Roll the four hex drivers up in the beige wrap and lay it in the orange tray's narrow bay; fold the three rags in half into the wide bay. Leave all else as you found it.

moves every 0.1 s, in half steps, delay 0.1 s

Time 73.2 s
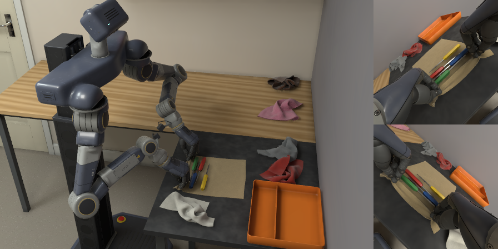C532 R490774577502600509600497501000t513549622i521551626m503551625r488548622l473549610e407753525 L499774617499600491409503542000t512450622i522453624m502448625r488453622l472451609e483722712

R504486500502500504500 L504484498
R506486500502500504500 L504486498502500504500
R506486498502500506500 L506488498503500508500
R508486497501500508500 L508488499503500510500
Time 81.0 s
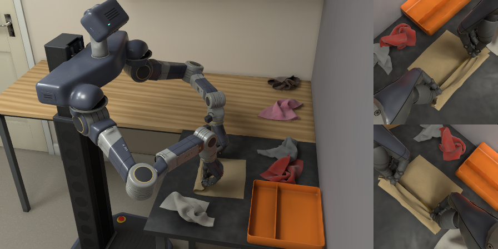C532 R515767574451585520587549505000t513549622i521551626m503551625r488548622l473549610e462713505 L522767613448585502422451540000t512449622i522453624m502449625r488453622l472451609e503712698

R516504497501500508500 L514504497501500508500
R508502499 L508502499
hold
hold
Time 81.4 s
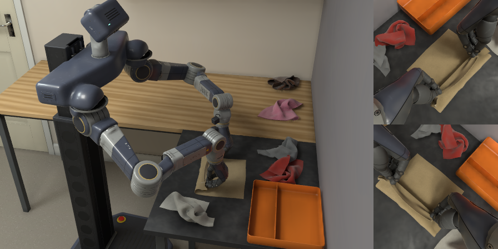C532 R518768573446582520584554505000t513549622i521551626m503551625r488548622l473549610e465713507 L525767613443582503425446539000t512449622i522453624m502449625r488453622l472451609e505712696

hold
hold
hold
hold
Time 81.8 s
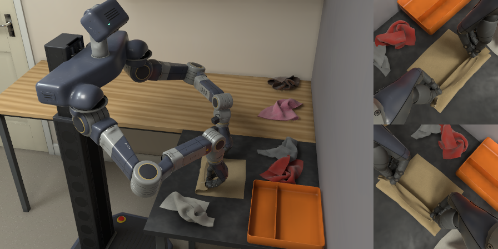C532 R518768573447582520584554505000t513549622i521551626m503551625r488548622l473549610e465713507 L525767613443582503425447539000t512449622i522453624m502449625r488453622l472451609e505712696

hold
hold
hold
hold
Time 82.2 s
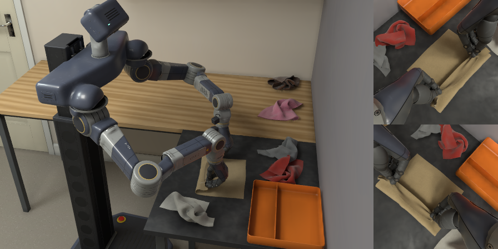C532 R518768573447582520584554505000t513549622i521551626m503551625r488548622l473549610e465713507 L525767613443582503425447539000t512449622i522453624m502449625r488453622l472451609e505712696

hold
hold
hold
hold
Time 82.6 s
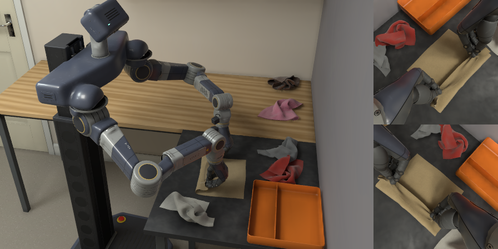C532 R518768573447582520584554505000t513549622i521551626m503551625r488548622l473549610e465713507 L525767613443582503425447539000t512449622i522453624m502449625r488453622l472451609e505712696

hold
hold
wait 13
R504500498 L504500500500498500500
R510500497500498500500 L510502499
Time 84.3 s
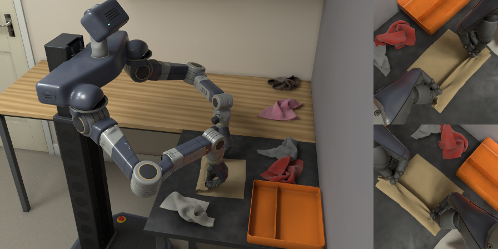C532 R518768573447582520584554505000t513549622i521551626m503551625r488548622l473549610e465713507 L525767613443582503425447539000t512449622i522453624m502449625r488453622l472451609e505712696

R514500497 L512502497500498502500
R512502499500496500500 L510502499500496502500
R510504499 L510504499
R510504499 L510504499500498498500
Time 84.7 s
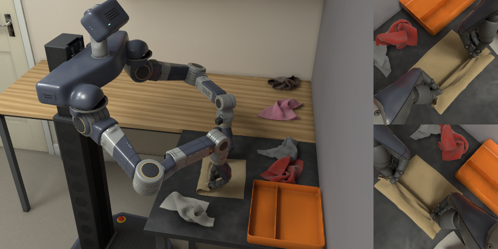C532 R521768572446582519584554507000t513549622i521551626m503551625r488548622l473549610e467712509 L528768613442582501425446537000t512449622i522453624m502449625r488453622l472451609e506712695

R508504499 L508504499
R508504499e510492507 L506506498500498500500e504496494
R508506499498498500500 L508506499
R506508498498498498500 L508508499498500498500
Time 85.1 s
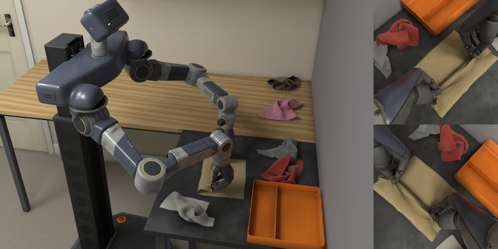C532 R523769572446582519584554507000t513549622i521551626m503551625r488548622l473549610e468712510 L530769612442582501424446536000t512449622i522453624m502449625r488453622l472451609e506712694

R506510498498500496500 L506510498498500496500
R506510498500502494500 L506510500500500494500
R504512498500500494500 L504512500500500494500
R502512498498500494500 L502512498498500494500
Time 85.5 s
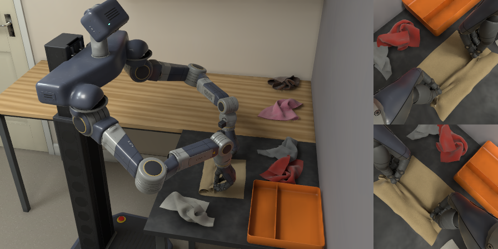C532 R526772572448584518585551507000t513549622i521551626m503551625r488548622l473549610e468712511 L532772612445583500422449537000t512449622i522453624m502449625r488453622l472451609e506713693

R502508498 L502508500
L500502500
hold
hold
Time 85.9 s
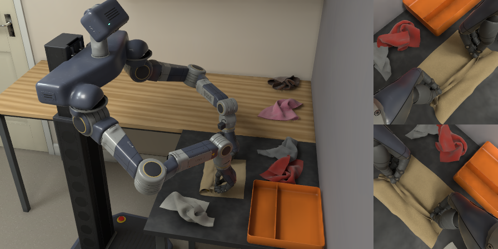C532 R526774572450585518587550507000t513549622i521551626m503551625r488548622l473549610e468713511 L533774612447585500421450537000t512449622i522453624m502449625r488453622l472451609e505714694

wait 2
Rt506530482i498480490m501491495r500501500l499501500 Lt507471482i497516491m503510494r500499500l500499500
R500498500t504512493i499493496m501500498r499507500l500504500 L500498500t505489494i499502498m503502497r499493500l499494501
R502496500t502490501i500509501m501509500r499516502l500512500 L502496500t503512501i499489501m502492499r500486500l499488501
Rt502481502i500512500m501512500r500511500l500515500 Lt502521503i499486501m501490500r500489500l500487500
R500498498t502481503m500511501r501508499 L500498500t503524503i500488501m500490501r501491500
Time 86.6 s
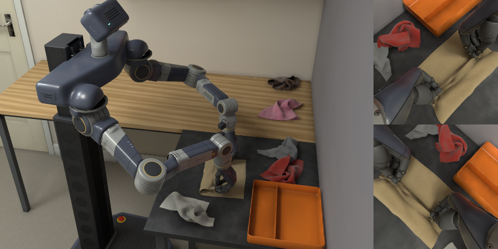C532 R527774572450585518587550507000t513549622i521553626m503552624r487552622l472552610e468713511 L533774612447585500421450537000t513449621i522449625m503446625r487448622l471447610e506714693

R500498498t501489502m500505501r501504499 L500498498t501513502i500493501m500495501r500495500l501494499
R500496500 L500496498i500498500
R500496500 L500496500t500499500
L500498500
